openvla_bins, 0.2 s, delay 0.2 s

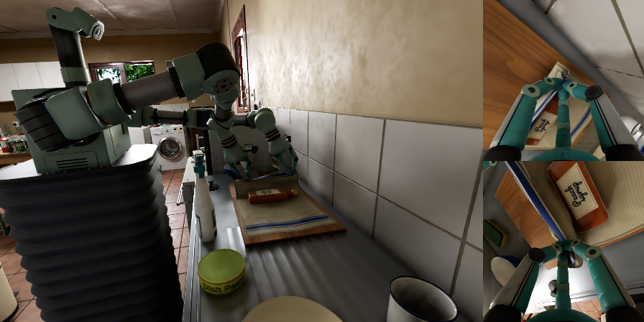R 16 60 898, 38 81 45, -76 55 -35, 0, tips 0 -4 148, 7 3 148, -8 3 148. L 203 43 918, 47 88 9, 86 -43 -29, 0, tips 0 7 147, 10 -5 147, -5 -3 148. Base. Camera 407, -7 -96 -27

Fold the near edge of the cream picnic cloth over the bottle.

131 143 112 128 151 137 24 128 128 128 128 128 128 128 128 128 131 144 114 119 114 126 12 128 128 128 128 128 128 128 128 128 128 128 128
